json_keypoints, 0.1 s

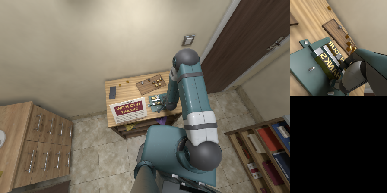R 431 141 30, 7 -14 -99, 85 53 -2, 8, tips 15 31 124, 15 63 125, 7 45 63. Base. Head 14 63. Camera 1 188 950, 44 11 -89, 24 -97 0
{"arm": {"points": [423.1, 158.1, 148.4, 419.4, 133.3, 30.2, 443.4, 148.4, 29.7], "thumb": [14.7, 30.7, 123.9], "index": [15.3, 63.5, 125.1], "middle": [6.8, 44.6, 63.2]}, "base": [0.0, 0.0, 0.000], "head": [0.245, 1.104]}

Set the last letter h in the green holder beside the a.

{"arm": {"points": [422.9, 159.3, 148.3, 419.5, 134.4, 30.1, 443.0, 149.2, 29.6], "thumb": [15.2, 29.7, 123.9], "index": [15.3, 64.0, 125.1], "middle": [6.8, 44.1, 63.4]}, "head": [0.243, 1.103]}
